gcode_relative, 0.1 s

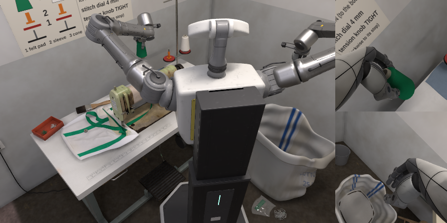R 400 -536 1031, 0 0 -100, 78 -62 0, 25, tips 15 30 134, 26 71 135, 7 72 135, -11 43 71. L 771 284 1055, 8 8 -99, -93 -35 -11, 49, tips 13 -16 134, 26 -81 135, 7 -82 135, -11 -46 60. Base. Camera -714 240 1776, 75 -5 -66, -10 -99 -4

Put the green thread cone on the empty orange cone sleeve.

T2 G91 G1 X16.4 Y-23.2 Z4.1 A-0.2 B-0.4 C0.0 S34.5
